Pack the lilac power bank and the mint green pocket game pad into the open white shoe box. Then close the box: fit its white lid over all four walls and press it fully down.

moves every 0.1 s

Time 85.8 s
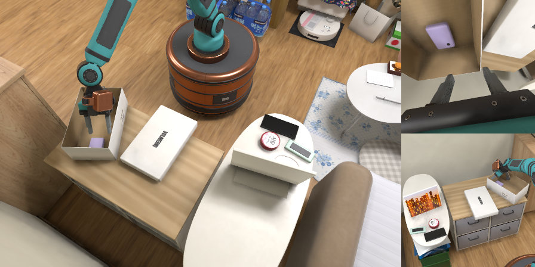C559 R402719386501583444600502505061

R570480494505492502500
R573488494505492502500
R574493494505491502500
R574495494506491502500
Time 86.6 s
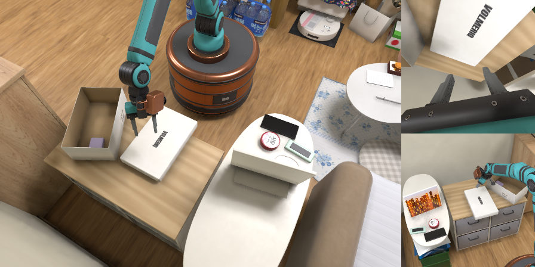C559 R449714382505589455597506524061

R574496495505492502500
R574495494506492502500
R573495494506492502500
R573496494506491502500
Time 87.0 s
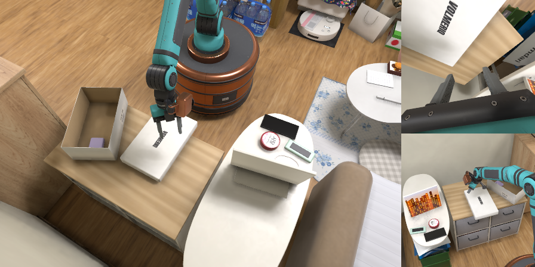C559 R473713380506592461594507533061

R573496495505491502500
R573496495505491502500
R573495495505491501500
R573496495506492501500
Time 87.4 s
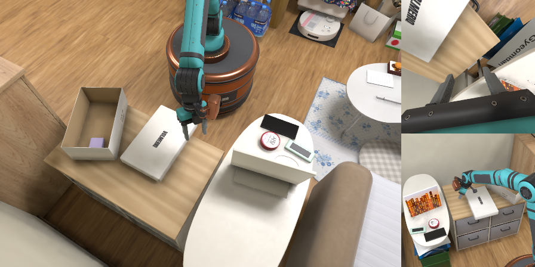C559 R497713378507594468590507542061

R573496495506492501500
R573496495506492502500
R573495495505491502500
R573495495505491502500
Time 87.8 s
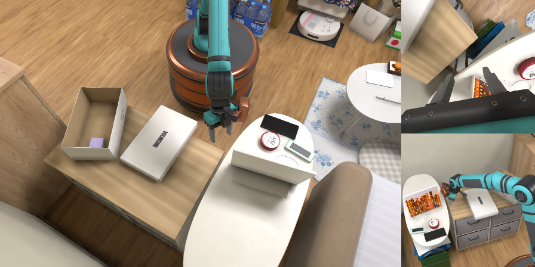C559 R520712376507596475586507551061

R573495495505491502500
R573496495506492502500
R573495495506492502500
R573495495506492501500
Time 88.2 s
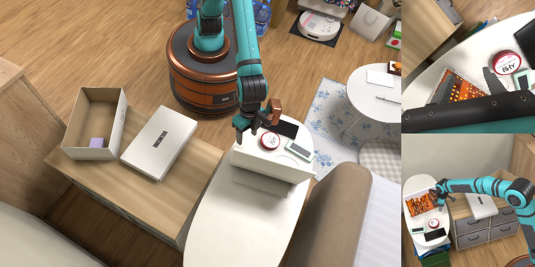C559 R544711374506598482581506559061

R572496495505491501500
R572495495505491501500
R573496495505491502500
R573497495506491502500
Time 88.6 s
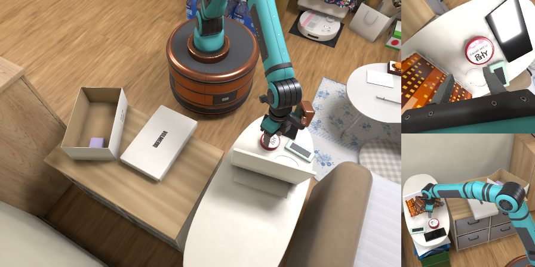C559 R568710372506599488574504567061

R573502495506491503500
R571507495506490503500
R565517496506490503500
R557525497506489503500
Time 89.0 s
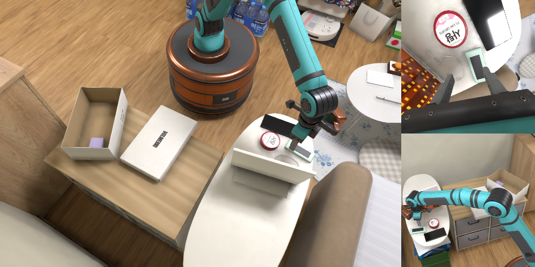C559 R590713371503600496566501575061

R540529498505491503500
R524527499504493502500
R510518501502496501500
R503509501
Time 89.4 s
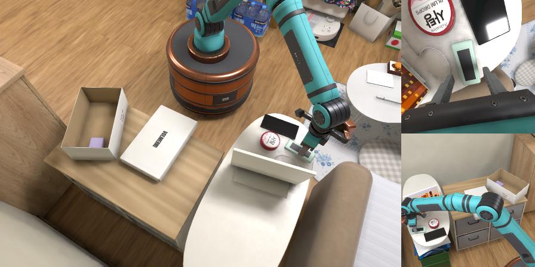C559 R598722370500600500560500580061

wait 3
R500498501
hold
R499497502
hold
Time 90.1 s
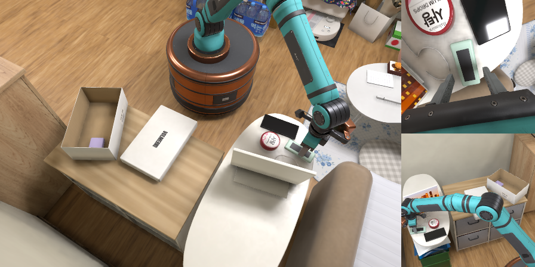C559 R599722370500600500560500580061

hold
hold
hold
R499507501
R499516501
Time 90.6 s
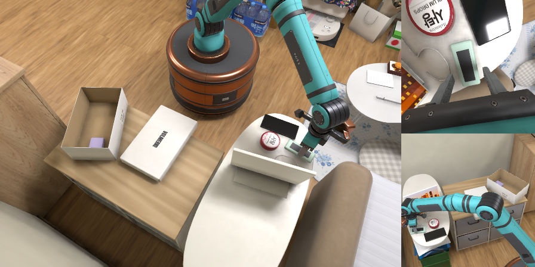C559 R598723370500600500560500580061

R499522501
R500523501
R500516501
R500510501
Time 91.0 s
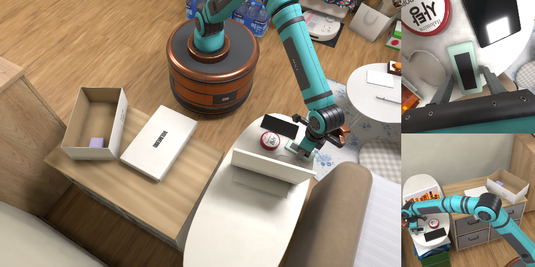C559 R598730370500600500560500580061

hold
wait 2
R500499501500500500460
R500499501500500500460
R500499501500500500460
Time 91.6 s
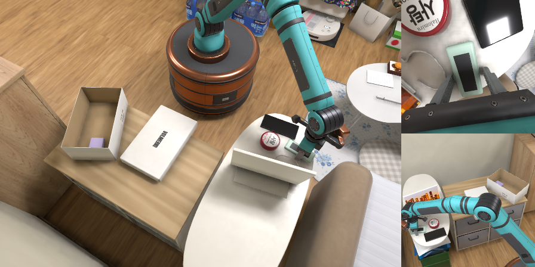C559 R598731370500600500560500580061

hold
hold
hold
R499498501500500500490
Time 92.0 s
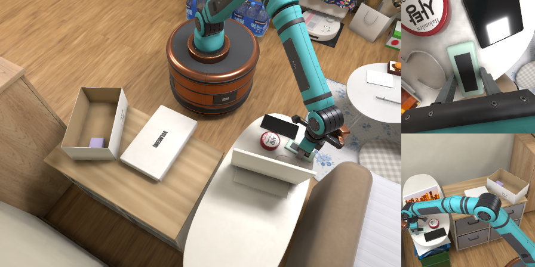C559 R598731370500600500560500580049

R499498501500500500490
R499494501500500500490
R500486501
R500476501
R500467501
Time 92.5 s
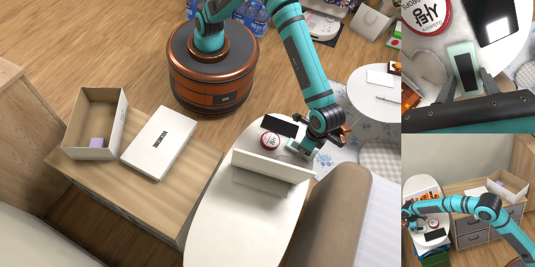C559 R598727370500600500560500580049

R500465501
R500468501
R500477501
R500486500
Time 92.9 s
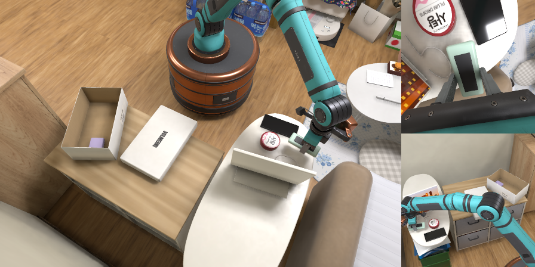C559 R598718370500600500560500580049

hold
hold
hold
R489498504499501500500
R477498507499503500500
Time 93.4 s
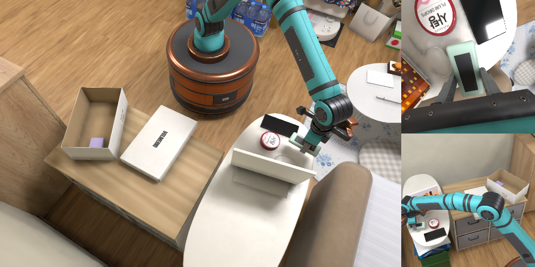C559 R598718370500600500560500580049

R458498511500505500500
R445498513500507500500
R435498515500508500500
R431499517500509501500
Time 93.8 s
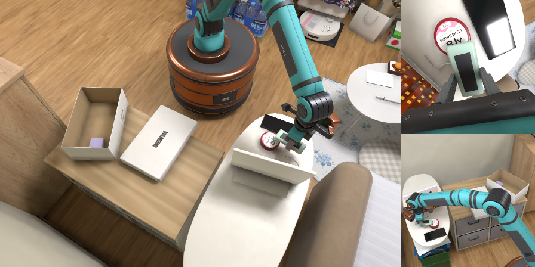C559 R582718374501600500565500576049

R430498517500509501500
R429499517500509501500
R429499517500509500500
R429499518500509500500
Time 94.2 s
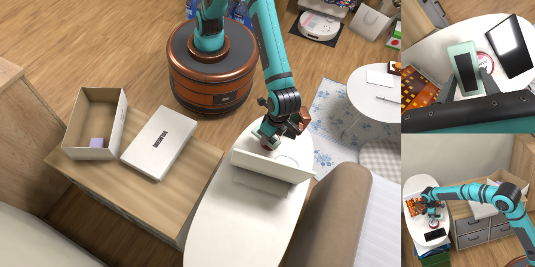C559 R560718379500600500573500569049

R429498518500509501500
R429498518500509501500
R429498517500509501500
R429499517500509500500
